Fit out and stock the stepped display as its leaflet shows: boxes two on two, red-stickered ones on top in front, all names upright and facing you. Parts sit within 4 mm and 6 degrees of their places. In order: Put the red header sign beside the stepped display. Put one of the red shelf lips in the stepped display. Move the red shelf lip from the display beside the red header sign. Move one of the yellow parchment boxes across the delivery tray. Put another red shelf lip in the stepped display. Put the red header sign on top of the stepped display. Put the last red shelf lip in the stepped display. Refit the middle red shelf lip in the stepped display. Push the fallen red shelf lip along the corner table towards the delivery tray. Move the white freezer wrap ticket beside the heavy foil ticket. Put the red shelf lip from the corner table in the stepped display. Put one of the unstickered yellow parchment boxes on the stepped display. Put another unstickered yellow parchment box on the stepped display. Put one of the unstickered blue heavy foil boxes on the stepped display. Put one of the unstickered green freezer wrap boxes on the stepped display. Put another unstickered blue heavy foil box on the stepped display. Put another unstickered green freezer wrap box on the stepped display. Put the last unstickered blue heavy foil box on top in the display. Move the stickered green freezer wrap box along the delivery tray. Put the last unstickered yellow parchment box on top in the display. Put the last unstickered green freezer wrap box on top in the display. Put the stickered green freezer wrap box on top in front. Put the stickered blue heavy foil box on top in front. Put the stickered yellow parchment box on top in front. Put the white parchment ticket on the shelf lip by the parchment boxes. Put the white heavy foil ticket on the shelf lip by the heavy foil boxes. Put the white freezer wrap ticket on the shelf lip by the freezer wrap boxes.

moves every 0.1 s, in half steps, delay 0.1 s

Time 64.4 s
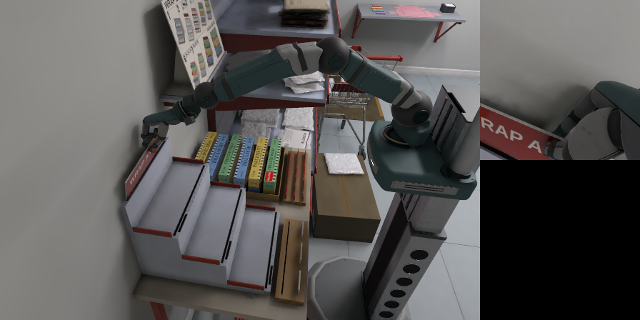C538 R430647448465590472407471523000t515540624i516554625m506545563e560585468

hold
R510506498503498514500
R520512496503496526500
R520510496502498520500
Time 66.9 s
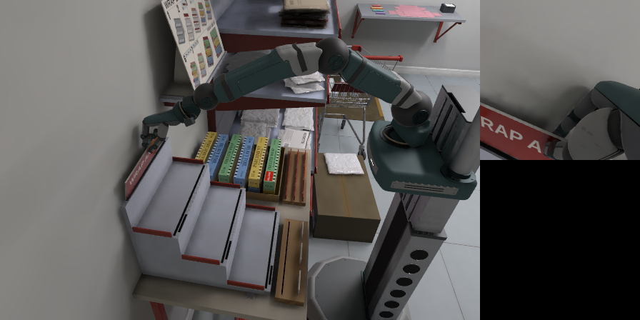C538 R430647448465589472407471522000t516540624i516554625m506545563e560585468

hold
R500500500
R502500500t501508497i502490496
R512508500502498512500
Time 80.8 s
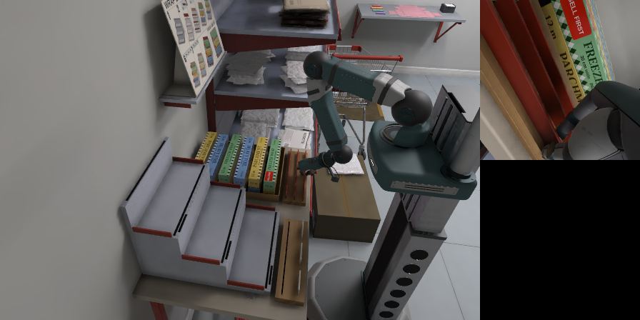C538 R570742528502589545402493517000t515538625i516554626m506544573e566616528

R500480500m500500497
R500476500m500500497
R500472500
R500472500
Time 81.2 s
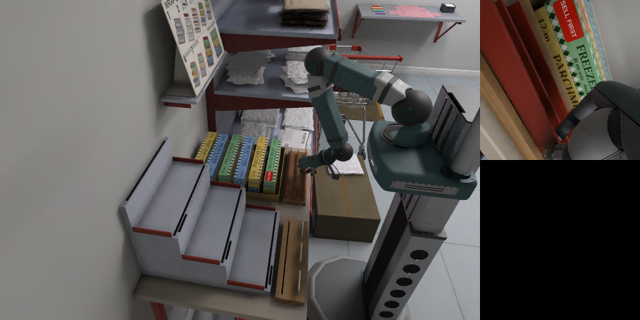C538 R570738528502589545402493517000t515538624i516553626m506544569e567611528

R502474500
R500480500
hold
hold
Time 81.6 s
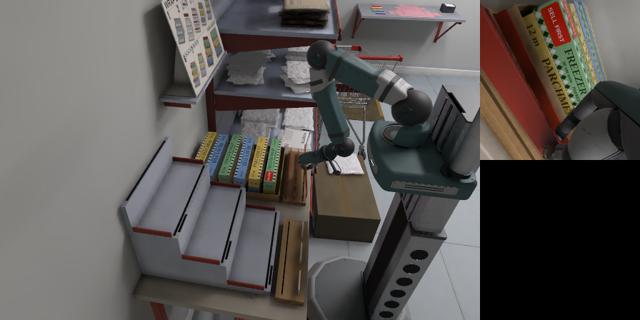C538 R570733528502589545402493517000t515538624i516553626m506544569e568606527

hold
R494482503
R483464505498498500500
R463448509496498501500
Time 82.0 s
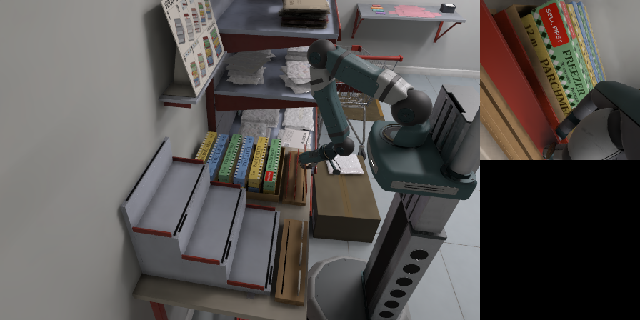C538 R569731529501589545402493517000t515538624i516553626m506544569e569601525

R443438512494496501500
R425430512492496501500
R412428510490496502500
R405428503490496502500t502504499
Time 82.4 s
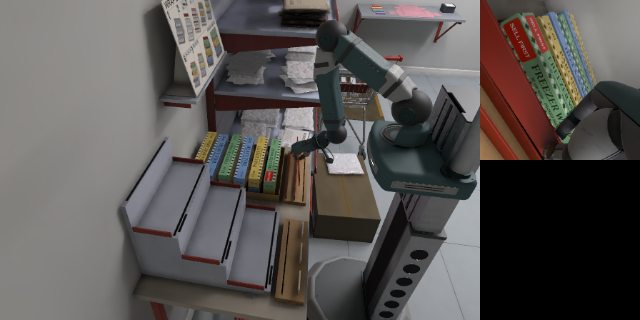C538 R556718531500591541401493515000t515538624i516553626m506544569e575581515

R404428495489496504500
R404430487489498504500
R405430479487498504500
R405432471485498505500
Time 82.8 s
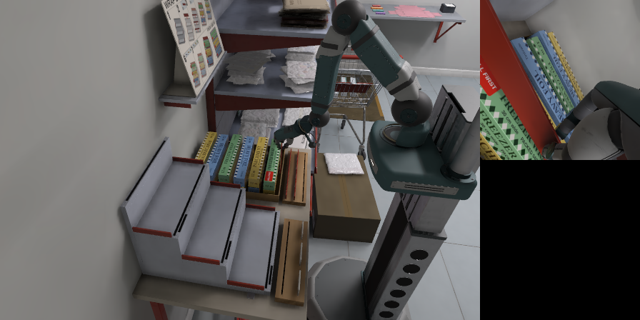C538 R536704530497594534401492513000t516538624i516553626m506544569e582567503

R408434462485500505500
R411434455483500507500
R415436446483502507500
R418438440481502506500
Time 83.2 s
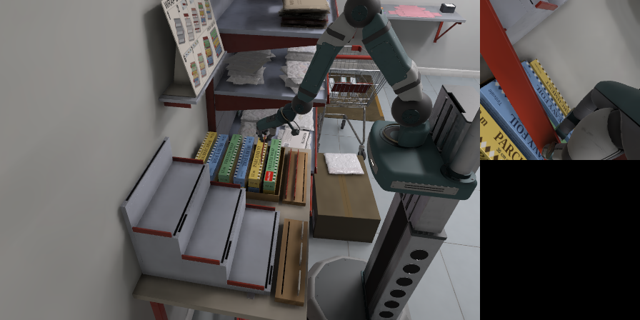C538 R518690522493597523402490514000t516538624i516553626m506544569e586561494

R419440435481502506500
R422442431481502506500
R426444426480502504500
R427444422480502504500
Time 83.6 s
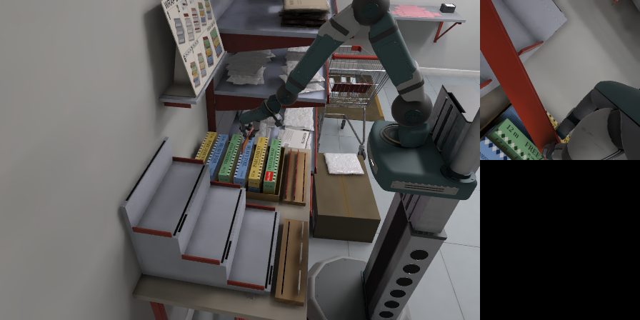C538 R501678508490599510402489517000t516538624i516553626m506544569e587559487

R430446419481502506500
R434450416481502506500
R436452414480502504500
R437456410480502504500
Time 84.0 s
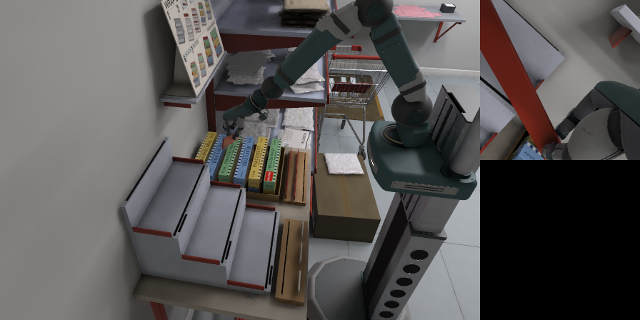C538 R487667491488599496403489521000t516538624i516553626m506544569e586559481

R438456408482502503500
R442458405482502503500
R444460403482500503500
R446464402483500505500
